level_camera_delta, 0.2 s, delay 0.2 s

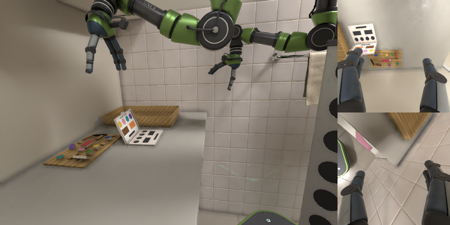R 275 106 1010, -46 83 31, -49 -53 70, 126, tips 0 -75 146, 12 74 147, -12 74 147. L -191 4 581, 0 100 0, -35 0 -94, 126, tips 0 75 145, 12 -74 147, -12 -74 147. Base. Camera 1130, -1 26 96, 100 5 0

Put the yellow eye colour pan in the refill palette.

R600506461501499493500i500500500m500500500 L500500500 B500500500
